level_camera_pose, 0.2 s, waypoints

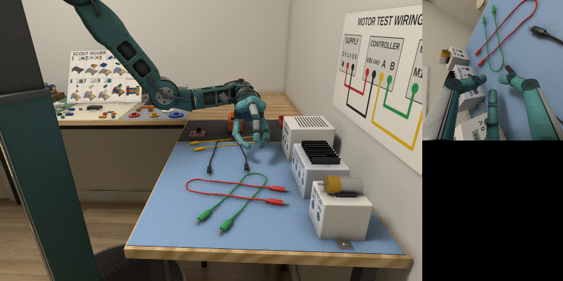R 111 293 678, 5 62 -78, -4 79 62, 27, tips 0 -22 153, 18 11 152, -19 11 153. Base. Camera 364, -1 39 92, 100 3 0
R528573419505562422496579562027t500500500i500500500m500500500 B500500500

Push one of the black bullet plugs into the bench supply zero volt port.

R521584415506562422496579562026t500501500
